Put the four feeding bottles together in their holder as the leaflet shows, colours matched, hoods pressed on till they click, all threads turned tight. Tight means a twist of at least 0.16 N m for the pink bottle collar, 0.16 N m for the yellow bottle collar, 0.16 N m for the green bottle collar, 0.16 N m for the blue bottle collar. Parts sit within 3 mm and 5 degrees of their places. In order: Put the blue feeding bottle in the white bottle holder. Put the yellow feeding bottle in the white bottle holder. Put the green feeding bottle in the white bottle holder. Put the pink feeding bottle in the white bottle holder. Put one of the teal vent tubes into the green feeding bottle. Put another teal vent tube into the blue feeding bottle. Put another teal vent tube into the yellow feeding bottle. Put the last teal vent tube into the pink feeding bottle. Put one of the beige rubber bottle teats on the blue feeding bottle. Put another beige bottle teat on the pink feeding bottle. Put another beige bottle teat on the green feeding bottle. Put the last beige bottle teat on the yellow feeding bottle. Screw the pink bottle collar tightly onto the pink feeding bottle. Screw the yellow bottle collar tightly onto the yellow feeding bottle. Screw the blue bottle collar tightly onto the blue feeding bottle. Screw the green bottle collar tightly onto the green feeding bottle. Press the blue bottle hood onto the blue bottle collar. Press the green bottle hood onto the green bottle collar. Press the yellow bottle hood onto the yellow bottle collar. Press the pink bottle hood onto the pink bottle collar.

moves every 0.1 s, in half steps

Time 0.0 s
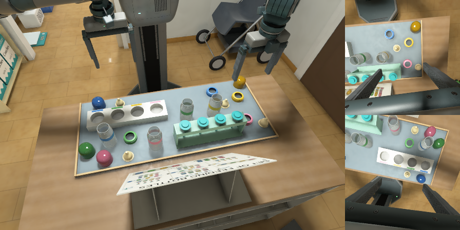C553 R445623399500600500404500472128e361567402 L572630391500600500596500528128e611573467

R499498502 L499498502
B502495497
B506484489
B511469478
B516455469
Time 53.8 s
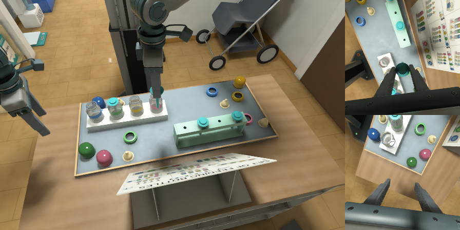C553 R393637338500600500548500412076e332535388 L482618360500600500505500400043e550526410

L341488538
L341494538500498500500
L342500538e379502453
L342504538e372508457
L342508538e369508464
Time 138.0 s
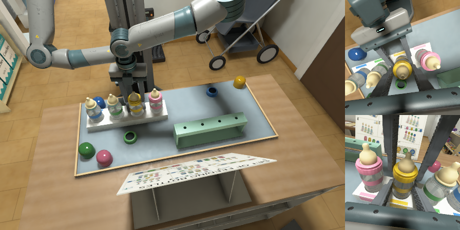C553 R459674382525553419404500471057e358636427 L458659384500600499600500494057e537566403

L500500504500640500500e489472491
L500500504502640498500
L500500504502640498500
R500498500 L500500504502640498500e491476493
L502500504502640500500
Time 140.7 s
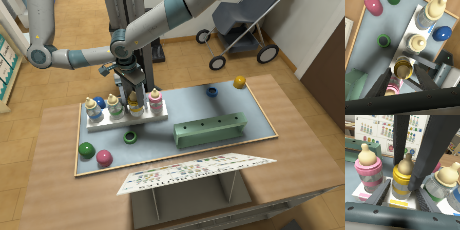C553 R459674381525553419404500471074e359636426 L458660384500600500427500569070e529547399

L500500502500502500500
hold
hold
hold
R491482529 L500466502
R483464556 L504434504500498500500
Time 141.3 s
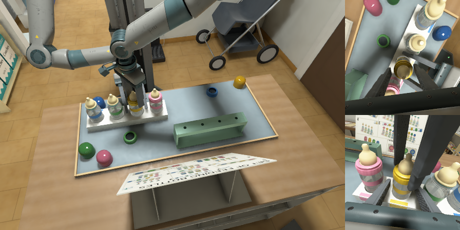C553 R459674382525553419404500470074e358636427 L458660384500600500428500569070e529547399

R477450580e487510521 L517402510500488500500e529428513
R472448583e486508520 L536394520500476500500
R457460573498496500500e462500518 L569408532500454500500
R436478561500490500500e425488517 L600434544500436500500
R404492549500482500500e372464513 L621466552500422500500
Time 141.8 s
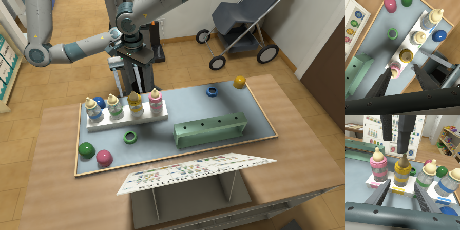C553 R451665398527553420405500468074e351637431 L468640389500600499414500551070e541532405

R375498540500476500500e329434512 L630488556502416500500
R355498515498472500500e300396507 L632508558502414498500
R351496484498468500500e296362504 L632520560502412498506
R361498449500470500500e313342500 L630530560500414498500e620542595
R376498423500472500500e343340502 L630538560500414500500e624566611
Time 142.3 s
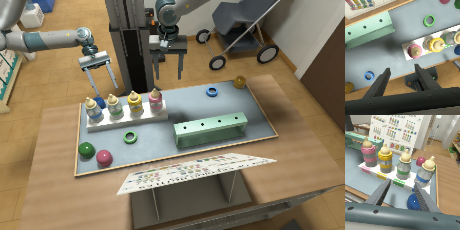C553 R423665399543553427414500450074e312615433 L496642400500600500400500490076e568533422

R403496416500476500500e387364501 L630544558500416500500e615568618
R428496425500482500500e425398501 L630550556500416500500e602564623
R459496455e464444500 L628556555500418498500e591568630
R480498480 L626560555500418498500
L624568555500420498500
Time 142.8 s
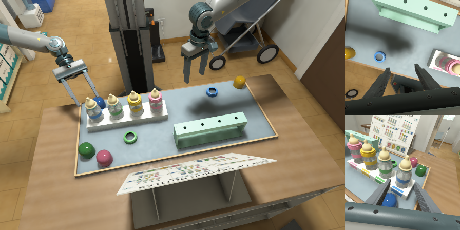C553 R408665385551553432420500440074e296595434 L524653412500600500425500434076e590548450

R500498500 L621574552500422498500
L609586549500430500500
L596592541500438500500
L565588530500458500500
L536576516500476498500
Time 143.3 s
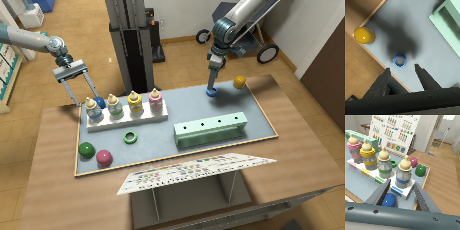C553 R408664385551553432420500440074e296595434 L546671421499600500466500406076e598557470

L511548507
hold
L498504502
hold
hold
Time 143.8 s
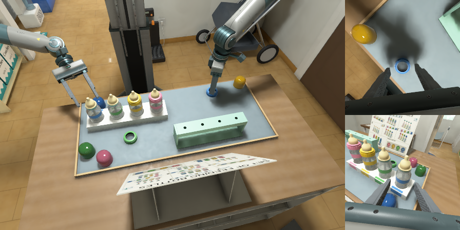C553 R408665385551553432420500440074e296595434 L548677422500600500470500405076e598559469

L500522502
L500544502
L500556502
L500548502
L498528502
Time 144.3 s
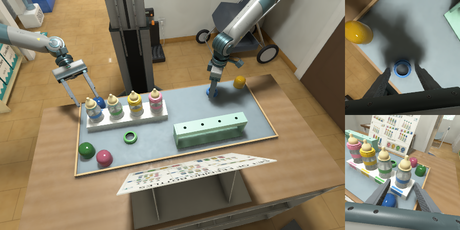C553 R408665385551553432420500440074e296595434 L548685422500600501470500405076e596563466

L500512502
L498502502
L498500502498500500460
L498498502498500500460
L500498502500500500460
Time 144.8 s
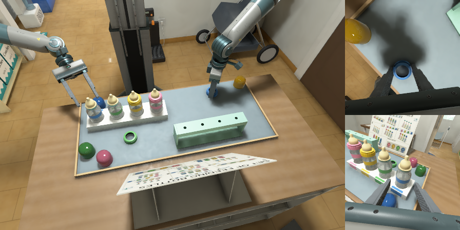C553 R408664385551553432420500440074e296595434 L548687422500600500470500405056e596564465

L500498502500500500490
L500498502500500500490
L498498502500500500490
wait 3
L500498502
hold
hold
L496466500500498500500
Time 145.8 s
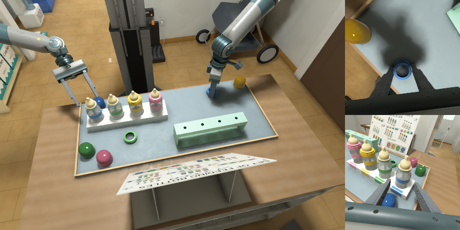C553 R408665385551553432420500440074e296595434 L548687422500600500470500405056e596564465

L490430499500494500500
L473388491500484500500
L453368486500472500500
L428366477500456500500e495456473
L409374469500442500500e484464446
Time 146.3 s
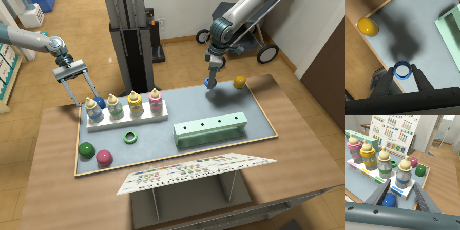C553 R408664385551553432420500440074e296595434 L541666420500600499484499401056e598557468

L390392461502432500500e468474412
L378408459502426500500e454484392
L370424457502420500500e442492378
L366436456500416500500e430496373
L364448454500414500500e417500369
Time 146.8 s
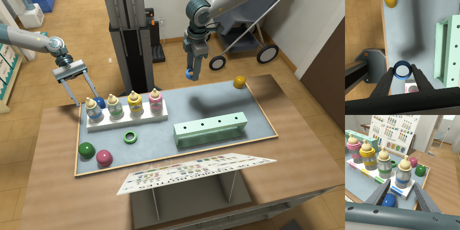C553 R408665385551553432420500440074e296595434 L516647411500600500538500408056e588553446

L362456454500414500500e410500373
L360464453500412502500e398504377
L359470453500412502500e391506384
L359474453498410502500
R500498502 L359478453498410500500
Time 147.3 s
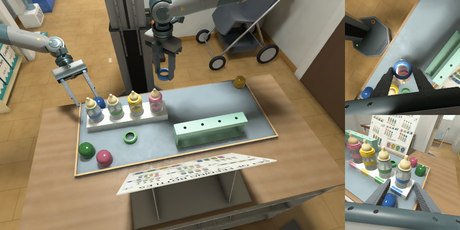C553 R408664385551553432420500440074e296595434 L486639400500600500586500449056e566554420

L359484453498410500500
L359488453500410502500
L359492453498410502500e373518431
L360494453498410502500e366512438
L360498453498410502500
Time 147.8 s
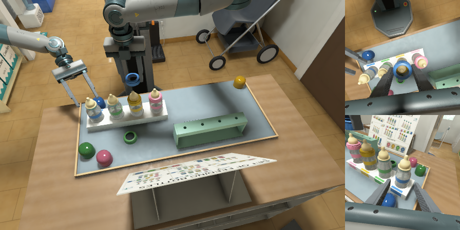C553 R408665385551553432420500440074e296595434 L456637389501600501599499514056e538557403

L361498451498410502500
L361502451498410502500
L362504454498412502500
L370506457498418502500
L386510460498426502500e380516490
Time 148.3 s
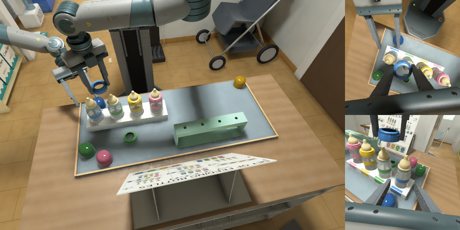C553 R408665385551553432420500440074e296595434 L426638379501600501570499571056e509562395

L423520473496448502500
L458526483496470502500
L487524494
hold
hold
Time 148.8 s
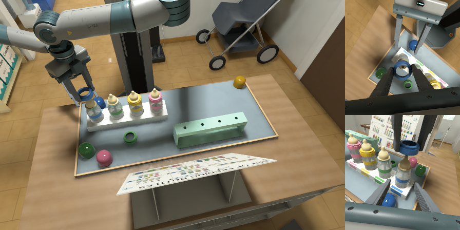C553 R408665385551553432420500440074e296595434 L415642375500600500551500586056e497565395

L504498502500500500500
hold
L502502502
L504524502
R504500498 L504548502500498500500
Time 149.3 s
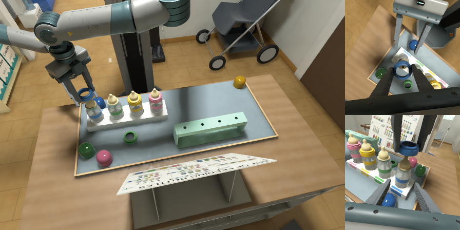C553 R408665385551553432420500440074e296595434 L415643375500600500551500586056e497565395

R516514484 L505566505500486500500
R528528465 L504566502498472500500
R540540450 L502554502498464500500
R543542447 L502538502498460500500
R537536456 L502526502500460502500e497522506
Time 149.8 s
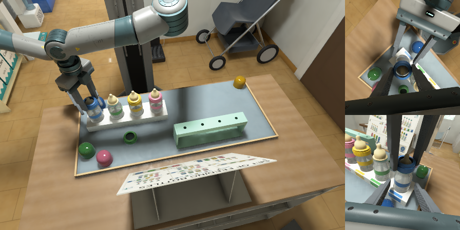C553 R413671377551552432420500440074e302600429 L415656375500600500534500594056e496574397

R528526469 L502522502500462502500e496516504
R516514482 L502514502500472500500
hold
hold
R500498502500500502480
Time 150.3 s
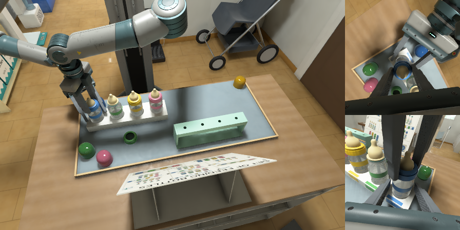C553 R417674373551553432420500440074e306603427 L415659375501600500517500599056e496576397

hold
hold
R500498502500500500500
hold
hold
hold
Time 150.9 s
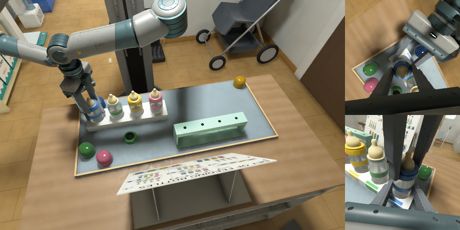C553 R417674373551553432420500440057e306603426 L415659375500600500516500599056e496576397

L504500504500546500500
L504500502500592500500
L504500502500628500500e496482496
L504500502500638500500
L504502502500640500500
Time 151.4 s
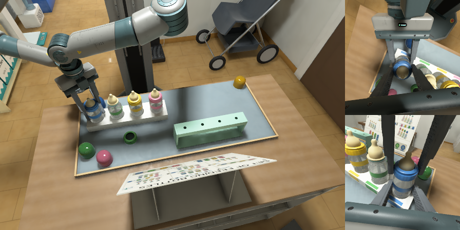C553 R417674373551553433420500440057e306602426 L415659375500600499577501564056e496573397

R502498502 L502500502500640498500e493480495
L502500502500640498500
L502500502500640498500
L502500502500640498500e490482497
L504500502500640498500
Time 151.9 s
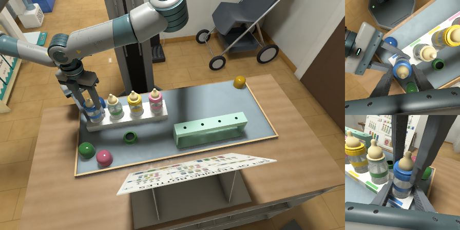C553 R417674373551553432420501440057e306603427 L415659375499600499595500467056e496570396

L504500502500638498500
L502500502500638498500e486484496
L502500504500638498500
L502500504500638498500
L502500502500638498500
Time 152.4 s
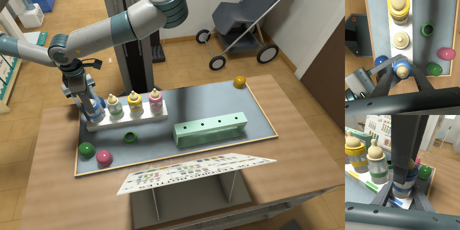C553 R417674373551553432420500440057e306603427 L415659375500600500522500402056e495566395

L502500502500638498500e490488499
L502500502500638498500
L502500504498638500500
L502500504498638500500e494492499
L502500504500640500500
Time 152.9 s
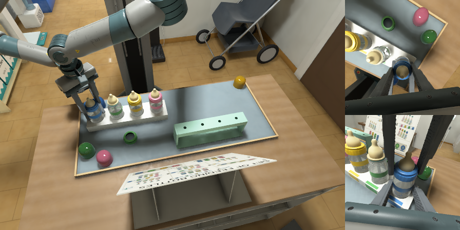C553 R417674373551553432420500440057e306603427 L415659375500600500428500431056e494564395

L502500504500640500500
L502500504500638500500e494494499
L502500504500638500500
L502500504500638500500
L502500504500638500500e494496499
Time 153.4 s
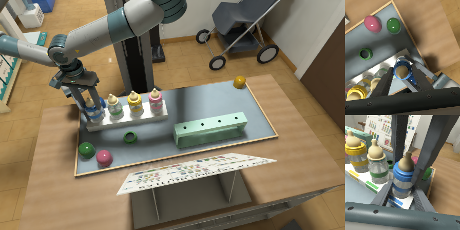C553 R417674373551553432420500440057e306603427 L415659375500600500403500526056e493562394

L504500504500638500500
L504500504500638498500
L504500504500632498500e490492499
L504500502500594498500
R500498500
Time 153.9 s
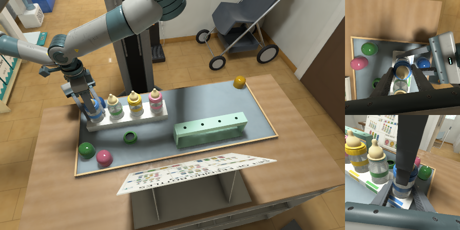C553 R417674373551553432420500439057e306603426 L415659375500600499459501591056e492560394

hold
hold
L504498502500500500500
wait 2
L504498504500498500512
hold
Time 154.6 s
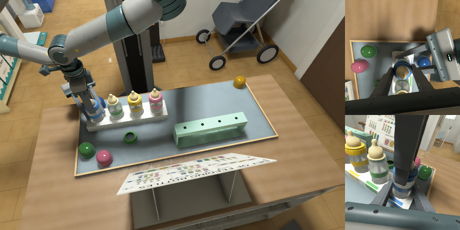C553 R417674373551553432420500439057e306603426 L415659375500600499462500593058e492560394

hold
hold
L502498500500492500500
L502498500500458500500
L502498502500416500500
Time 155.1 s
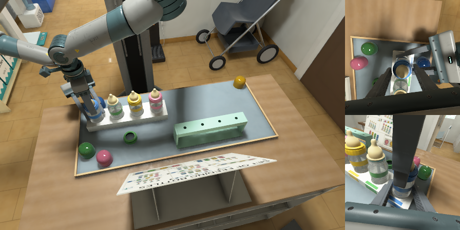C553 R417674373551553432420500440057e306603426 L415660375500600500451500587068e493560394

L502498502500386500500
L502498502500372500500e500510502
L502498502500370500500
L502498502500370500500e498506502
L502498502500370500500
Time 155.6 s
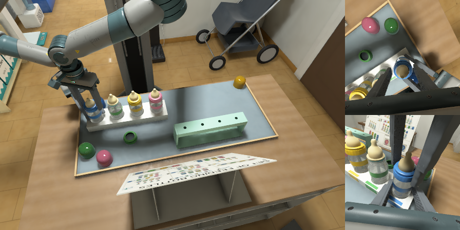C553 R417674373551553432420500440057e306602426 L415660375500600500401500512068e493562394

L502498502498370500500e498506500
L502498502498370500500
L500498502498370500500
L500496502500370500500e498508502
L502498504500370500500
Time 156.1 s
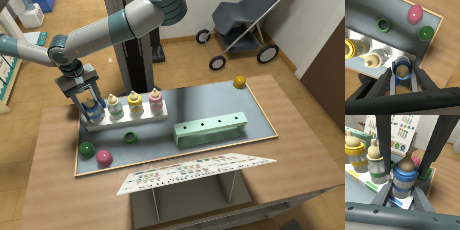C553 R417674373551553432420500440057e306603426 L415659375500600500433500425068e493564395

L504498502500370500500
L502498504500370500500e500510502
L502498502500370500500
L502498502500370500500
L502498502500370500500
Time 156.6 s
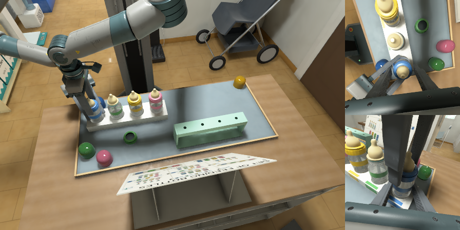C553 R417674373551553432420500440057e306603426 L415659375500600500523500403068e494566395

L502498502500370500500e500512502
L502498502498370500500
L502498502498370500500
L502498502498370500500
L502498502500370500500e502518504
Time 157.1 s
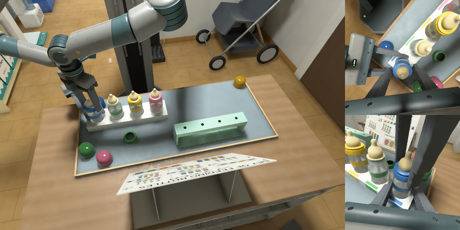C553 R417674373551553432420500440057e306603426 L415659375500600500593499464068e495569395

L502498502500370500500
L502498502500370502500
L502498504500370502500e505518505
L502498504500370500500
L502498502500370500500
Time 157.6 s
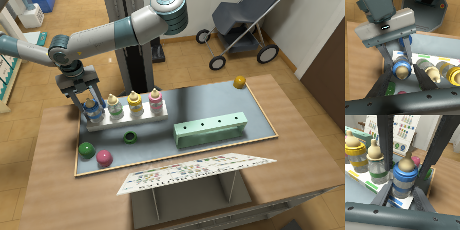C553 R417674373551553432420500440057e306603426 L415659375500600500583500556068e496572396

L502498502498376500500e500518504
L502498502498412500500
hold
hold
L502498502500498500460
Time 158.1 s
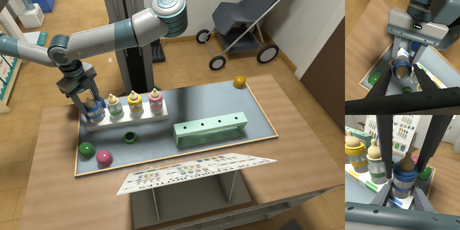C553 R417674373551553432420500440057e306603426 L415659375500600500547500588068e496575397

L502498502500500500460
L502498502500500500460
L502498504500500500490
L502498504500500500490
L502498504500500500490
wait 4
L502498502500546500500
